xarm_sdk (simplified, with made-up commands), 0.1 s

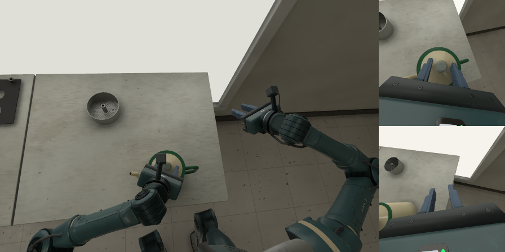R 477 -264 266, 67 13 -73, 20 -98 0, 31. L 389 10 204, 48 -41 -78, -66 -75 -1, 44. Base. Camera 269 89 899, 30 -25 -92, -35 -93 14
right.set_servo_cartesian([476.6, -263.9, 266.3, 179.9, -42.9, 11.5])
right.set_gripper_position(240)
left.set_servo_cartesian([388.9, 9.7, 204.0, -179.3, -38.8, -41.7])
left.set_gripper_position(338)
base.move(0.0, 0.0, 0.0)

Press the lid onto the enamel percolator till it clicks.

right.set_servo_cartesian([476.7, -263.9, 266.4, 180.0, -42.9, 11.5])
left.set_servo_cartesian([386.7, 11.4, 208.7, -179.3, -38.7, -41.7])
base.move(0.1, -0.1, 0.0)
